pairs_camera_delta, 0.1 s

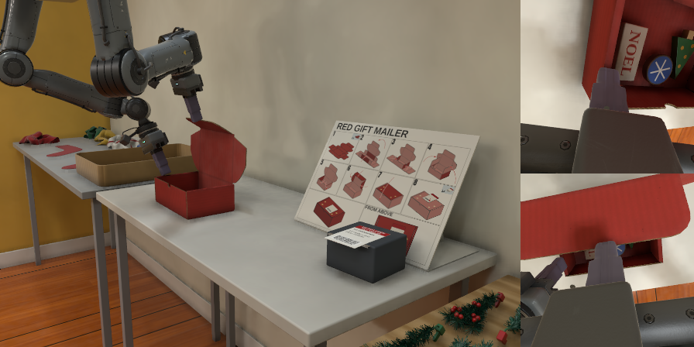R -186 -165 1356, 25 89 37, 56 17 -81, 0. L -301 -9 1469, 38 92 9, 54 -15 -83, 0. Base. Camera 392, 0 -98 -21

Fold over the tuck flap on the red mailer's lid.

R: position x=-6 y=+27 z=+2 rotation rx=-0.3 ry=-0.2 rz=+0.4 | L: position x=+0 y=+7 z=+2 rotation rx=+0.4 ry=-0.2 rz=+0.0 grip=+1 | base forward=+0 left=+0 turn_left=+0.0
